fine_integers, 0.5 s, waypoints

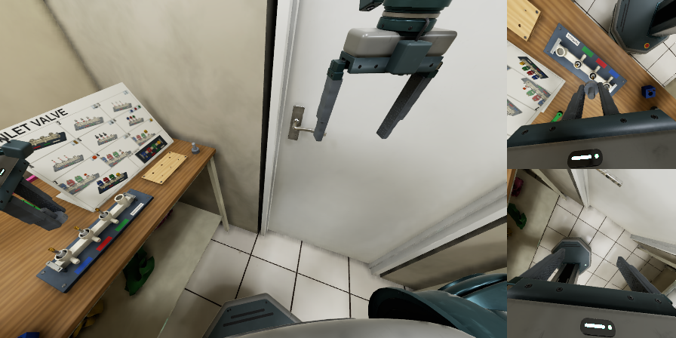R 391 -267 315, 0 0 -100, -12 -99 0, 128. L 418 430 135, 1 1 -100, -96 -29 -1, 32. Base. Camera 133 -14 514, 69 -12 -72, -18 -98 0
39134,-26750,31540,31319,-1898,34,12800,41834,43031,13491,-25094,18660,18,3247,0,0,0

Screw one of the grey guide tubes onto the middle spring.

39127,-26729,31544,31318,-1898,38,12800,41564,41804,11216,-25958,17597,-23,2270,-1,1,-3
